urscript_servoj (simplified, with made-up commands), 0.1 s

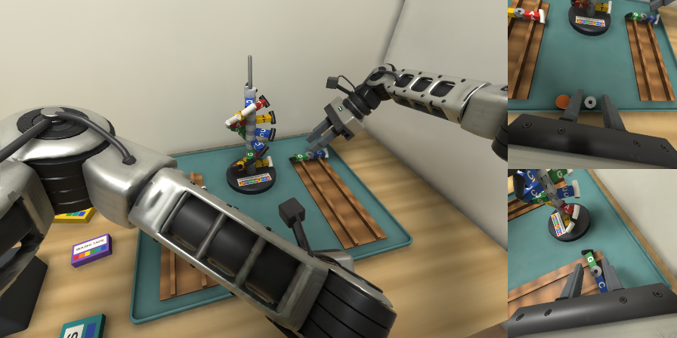R joints 86 44 -98 49 -44 73 -86, 585 -277 73, 11 64 -76, 99 -17 0, 34. L joints 88 -15 -107 113 -131 99 124, 300 -118 57, 64 -8 -76, -13 -99 0, 34. Torso joints 329. Base. Head -12 42. Camera 122 -17 430, 73 -16 -66, -21 -98 0
right: servoj([1.4929, 0.7622, -1.7075, 0.8500, -0.7727, 1.2684, -1.4927])
right: rq_move(177)
left: servoj([1.5388, -0.2702, -1.8591, 1.9786, -2.2927, 1.7298, 2.1699])
left: rq_move(176)
set_torso([0.329])
set_base([0.000, 0.000, 0.0000])
set_head([-0.2102, 0.7262])

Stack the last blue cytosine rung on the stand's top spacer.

right: servoj([1.4853, 0.7579, -1.7069, 0.8425, -0.7730, 1.2642, -1.4982])
set_base([0.000, 0.000, 0.0001])
